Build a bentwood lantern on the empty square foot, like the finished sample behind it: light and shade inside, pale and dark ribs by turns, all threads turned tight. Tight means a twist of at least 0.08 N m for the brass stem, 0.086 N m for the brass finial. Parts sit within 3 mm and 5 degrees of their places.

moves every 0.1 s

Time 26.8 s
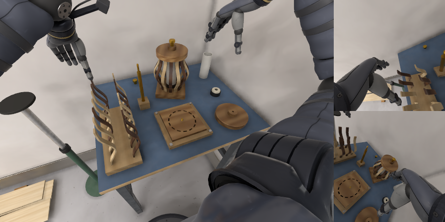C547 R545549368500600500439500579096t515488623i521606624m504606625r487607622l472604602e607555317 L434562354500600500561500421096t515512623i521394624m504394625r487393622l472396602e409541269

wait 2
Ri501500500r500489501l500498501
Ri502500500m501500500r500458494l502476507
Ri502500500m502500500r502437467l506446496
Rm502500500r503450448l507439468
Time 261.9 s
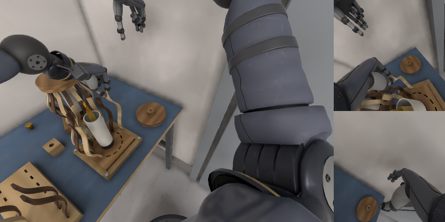C547 R470546388500600500554500584072t515503625i524590626m507590625r490540566l479539559e530506336 L448580345504600508459509409000t516459625i516445625m507455563r490457555l478458551e394524251

L495503491500497500500
L494503490500497500500
L496503492500497500500
L498503496t503482492
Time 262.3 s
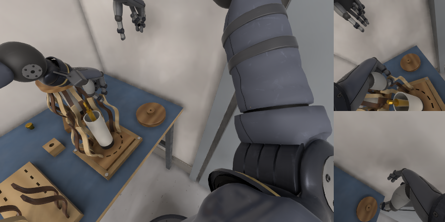C547 R470546388500600500554500584072t515503625i524590626m507590625r490540566l479539559e531506336 L446581341503600509463509408000t516459625i516445625m507455563r490457555l478458551e392523249

L499503499
L500505500
L500506500
hold
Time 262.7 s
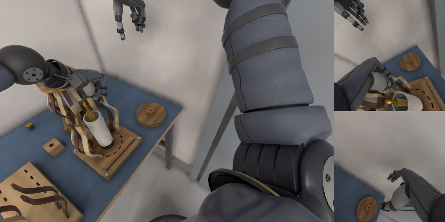C547 R470546388500600500554500584072t515503625i524590626m507590625r490540566l479539559e530506336 L446583341503600509463510408000t516459624i516445625m507455563r490457555l478458551e392523248

hold
hold
L500499500
L500495501
L502493504
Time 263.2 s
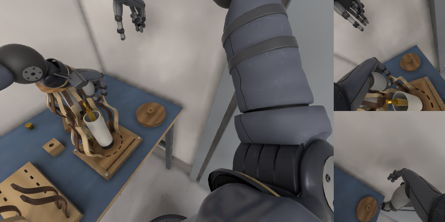C547 R470546388500600500554500584072t515503625i524590626m507590625r490540566l479539559e530506336 L446582341503600508463509408000t516459624i517445625m507455563r490457556l478458551e392523248

L504493505
L504496503
hold
hold
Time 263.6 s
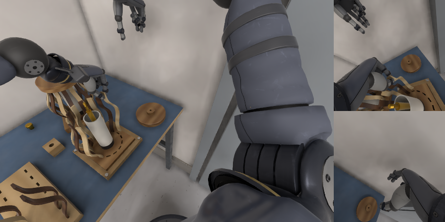C547 R470546388500600500554500584072t515503625i524590626m507590625r490540566l479539559e530506336 L447580343503600508463509408000t516459624i517445625m507455563r490457555l478458551e393523250

L499500500
hold
hold
hold
L497502498500505500500
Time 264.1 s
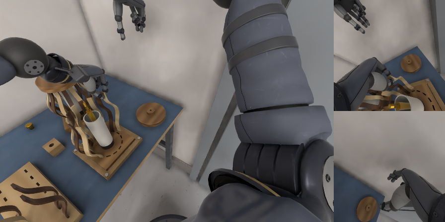C547 R470546388500600500554500584072t515503625i524590626m507590625r490540566l479539559e530506336 L447580343503600508463509408000t516459624i517445625m507455563r490457555l478458551e393523250

L495503497500511500500
L494503497500512500500e492515498
L494503497500509500500e494511498
L497503498500505500500e496508499
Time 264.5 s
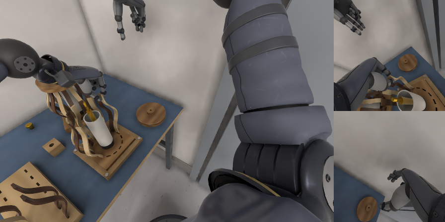C547 R470546388500600500554500584072t515503625i524590626m507590625r490540566l479539559e531506336 L445581342504600508449509414000t516459624i517445625m507455563r490457555l478458551e390528249

L500503499e499504501
L501504500e500502501
L500505500e500502501
L500504500e500502501
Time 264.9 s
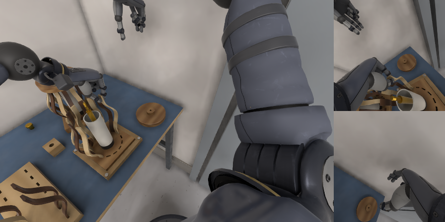C547 R470546388500600500554500584072t515503625i524590626m507590625r490540566l479539559e530506336 L445583342505600508448509415000t516459624i516445625m507455563r490457555l478458551e389530249

Le500502501
L500504500
hold
Lt503483494i503518492
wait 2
L500499500
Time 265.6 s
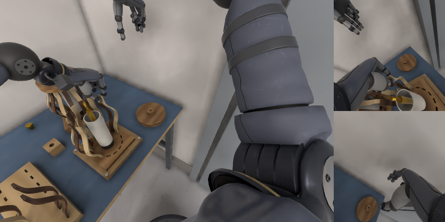C547 R470546388500600500554500584072t515503625i524590626m507590625r490540566l479539559e530506336 L445583342505600508448509415000t515460624i516445625m507455563r490457555l478458551e389530249

L501495501
L503493504
L504494506
L503496504
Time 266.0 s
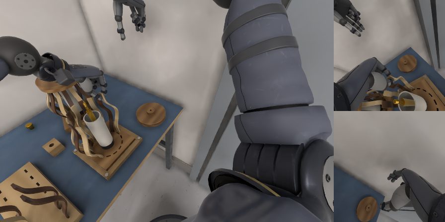C547 R470546388500600500554500584072t515503625i524590626m507590625r490540566l479539559e531506336 L446580343505600508448509415000t516460624i516446625m507455563r490457555l478458551e391529250

hold
hold
hold
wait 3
L498502498
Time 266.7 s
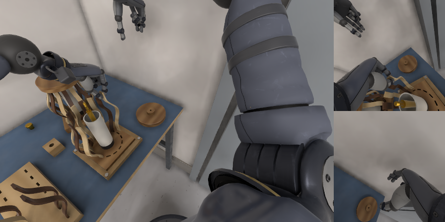C547 R470546388500600500554500584072t515503625i524590626m507590625r490540566l479539559e530506336 L446580343505600508448509415000t516460624i516446625m507455563r490457555l478458551e391529250

L496503495500501500500
L496503494
L497503495
L499503498
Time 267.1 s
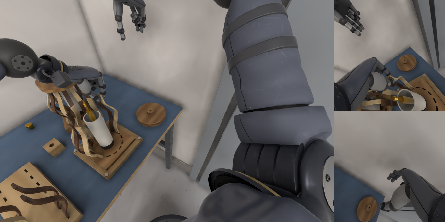C547 R470546388500600500554500584072t515503625i524590626m507590625r490540566l479539559e531506336 L444581341505600508447509416000t516460624i516446625m507455563r490457555l478458551e389530249

L500504500
L500505500e501499501
L500506499
hold
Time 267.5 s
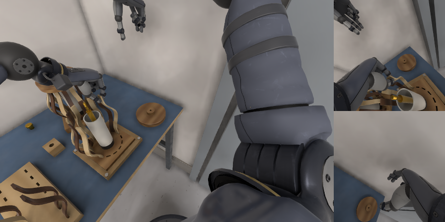C547 R470546388500600500554500584072t515503625i524590626m507590625r490540566l479539559e530506336 L444582341505600508447509416000t516460624i516446625m507455563r490457555l478458551e389530249

hold
hold
hold
L500499500
L501495500
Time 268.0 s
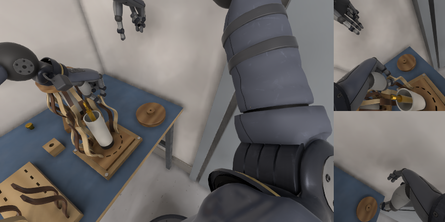C547 R470546388500600500554500584072t515503625i524590626m507590625r490540566l479539559e530506336 L444582341505600508447509415000t516460625i516446625m507455563r490457555l478458551e389530249

L503493504
L504493506
L503496504
hold
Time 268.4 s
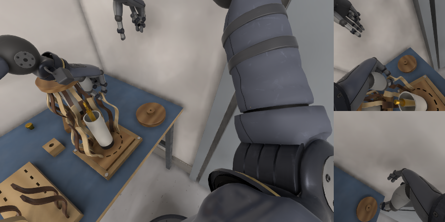C547 R470546388500600500554500584072t515503625i524590626m507590625r490540566l479539559e530506336 L446580343505600508447509416000t516460625i516446625m507455563r490457555l478458551e391529250

hold
hold
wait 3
L499501497
L497503495
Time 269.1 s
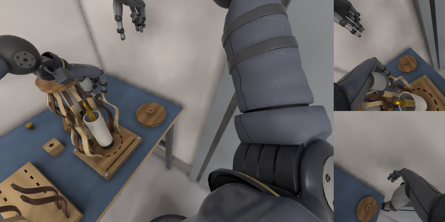C547 R470546388500600500554500584072t515503625i524590626m507590625r490540566l479539559e530506336 L445580342505600508447509416000t516460625i516446625m507455563r490457555l478458551e390529250

L497503495t503481493
L498503496
L499503498
L500504499
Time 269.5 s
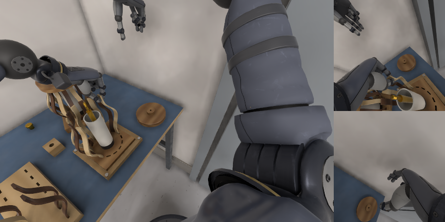C547 R470546388500600500554500584072t515503625i524590626m507590625r490540566l479539559e530506336 L445582341505600508447509416000t516460625i516446625m507455563r490457555l478458551e389530248

L500505500
L500505500
L500503500
hold
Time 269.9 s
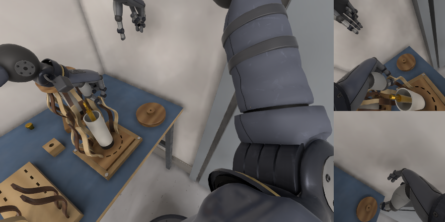C547 R470546388500600500554500584072t515503625i524590626m507590625r490540566l479539559e530506336 L444583341505600508447509416000t516460625i516446625m507455563r490457555l478458551e389531249

hold
L504503502
L507507504
L506510504
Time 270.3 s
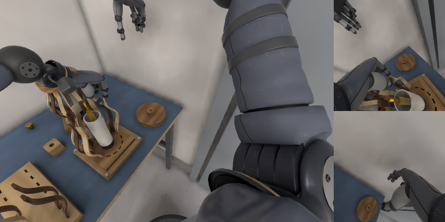C547 R470546388500600500554500584072t515503625i524590626m507590625r490540566l479539559e530506336 L446585341505600508447509416000t516460625i516446625m507455563r490457555l478458551e390531250

L504511503e503501504
L501507501
hold
hold
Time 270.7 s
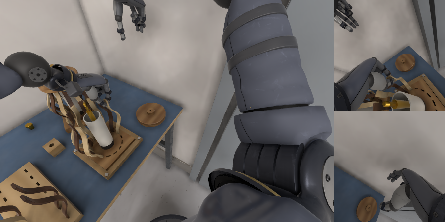C547 R470546388500600500554500584072t515503625i524590626m507590625r490540566l479539559e530506336 L447588342505600508447509415000t515460625i516445625m507455563r490457555l478458551e391532251

hold
Lt502486495i502514495
Lt501495499i501505499
Lt500501500i500499500
L500501500t500502500i500498500
Lt501503499i500497499
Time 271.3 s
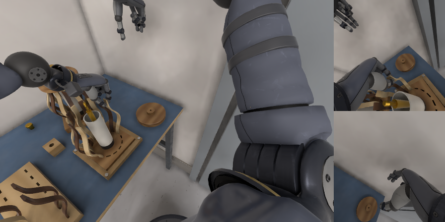C547 R470546388500600500554500584072t515503625i524590626m507590625r490540566l479539559e530506336 L447588342505600508447509416000t515462625i516443626m507455563r490457555l478458551e391532251

L500498500t501504500i500496500
L501488500t500511500i499491500m500501505r500502504l501502502
L501477499t500509500i499493500m500501504l501503503
L501471496t499506500i499496500m499501508r500502507l500501504
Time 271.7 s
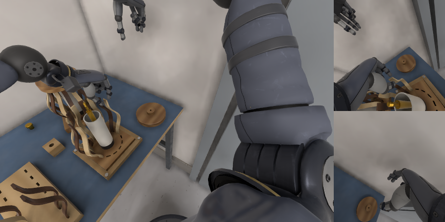C547 R470546388500600500554500584072t515503625i524590626m507590625r490540566l479539559e531506336 L447583342505600508447509416009t516470625i516436625m507456566r490458559l479460553e391530250

L501470491r500500504l500501503
L502477479m500499504r500500502e495481483
L501486466500499500500m500500502r500500502l500500502
L493492457m500500502l500500502
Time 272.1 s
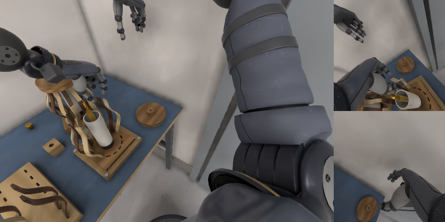C547 R470547388500600500554500584072t515503625i524590626m507590625r490540566l479539559e530506335 L447573333504600508448509415012t515472625i515434626m506456572r490459563l478461556e388523243

L484495453499499500500m500500502
L478497453r500500502l501500502
L475498454e480503452
L474501455l500500502e482506450
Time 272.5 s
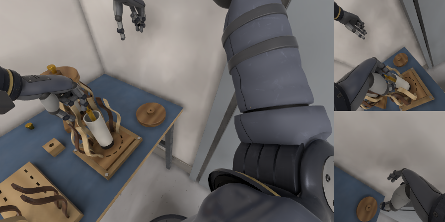C547 R470546388500600500554500584072t515503625i524590626m507590625r490540566l479539559e531506336 L439572313504600508449509415012t515472625i515435625m507457574r490459565l479461559e379522223

L475502455r500501501l500500501e484510449
L475503455499500500500e487513448
L475504455e490517447
L476505455e494519447
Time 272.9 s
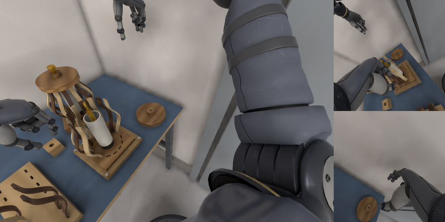C547 R470546388500600500554500584072t515503625i524590626m507590625r490540566l479539559e530506336 L429573296504600508449509414012t515472625i515435625m507457574r490460566l479461559e373528201

L477504457499500500500e498519448
L479506462e501519453
L481509468e503519460
L487516478e503516473
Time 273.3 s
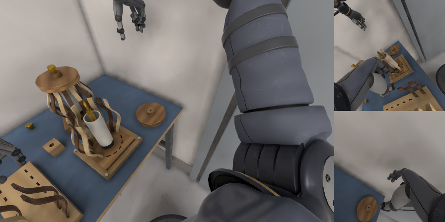C547 R470546388500600500554500584072t515503625i524590626m507590625r490540566l479539559e530506336 L418576277504600508449509414012t515472625i515435625m507457574r490460566l479461559e373536180

L493522489
L497524497
L499521500
L500516500
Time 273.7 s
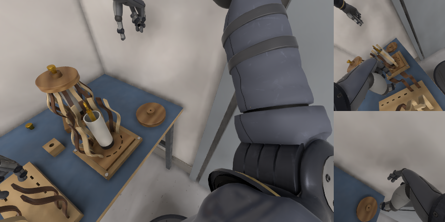C547 R470547388500600500554500584072t515503625i524590626m507590625r490540566l479539559e531506336 L416585274504600507449508414012t515472625i515435625m507457574r490460566l479461559e373541176

L500511499
L500506499
L500502500
hold
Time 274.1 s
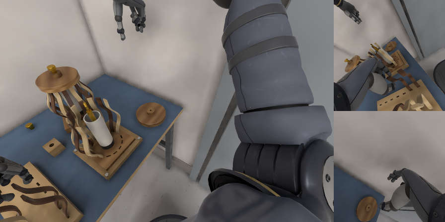C547 R470546388500600500554500584072t515503625i524590626m507590625r490540566l479539559e531506336 L416588274504600507449508414012t515472625i515435625m507457574r490460566l479461559e373542176

hold
Lt500494500i500505500
hold
Lt500494500i500506500
Lt500494500i501506500
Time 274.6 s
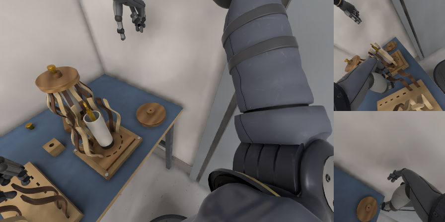C547 R470546388500600500554500584072t515503625i524590626m507590625r490540566l479539559e531506336 L416588274504600507449508414004t515467625i515440626m506456574r490460566l479461559e373542177

Lt500494500i501506500
Lt500494500i501506500
Lt500494500i501506500
Lt501492497i501508497
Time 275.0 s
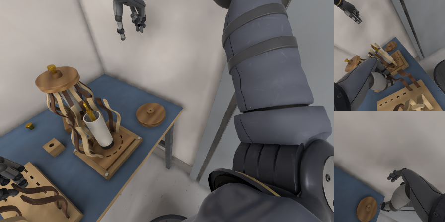C547 R470546388500600500554500584072t515503625i524590626m507590625r490540566l479539559e530506336 L416588274504600507449508414000t515462625i516445626m506456574r490460566l479461559e373542176

Lt503477490i504523489m500500498r500500497l500500498
Lt505464480i507534479m500500497l501500497
Lt505462477i508536476m500500497r500500497
Lt505462478i508537476m500500497r500500497l501499497
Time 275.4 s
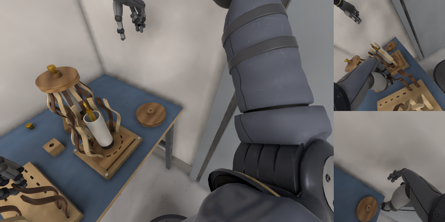C547 R470547388500600500554500584072t515503625i524590626m507590625r490540566l479539559e531506336 L416588274504600507449508414000t515460624i517446625m506456571r491460564l479461557e373542176

Lm500500497
Lm500500497r500500497l500500498
Lt506462478m500500497r500500497l500500498
L500493500t505467483i507533481m500500497l500500498
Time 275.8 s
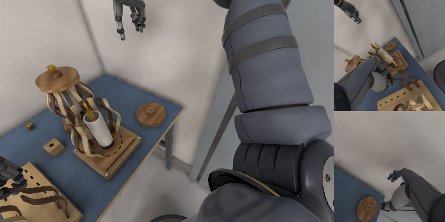C547 R470547388500600500554500584072t515503625i524590626m507590625r490540566l479539559e531506336 L416588274504600507449508414000t515459624i516446625m507456567r491460559l479460554e373542176

L500483500t504471486i506529485m500500497r499499497l500499498
L501475501t504474488i505526487m500500497l500499498
L502471501t504476489i505524488m500499498
L507475506500501500500t503478490i504523489m500499498r500499499l500499499e500486510
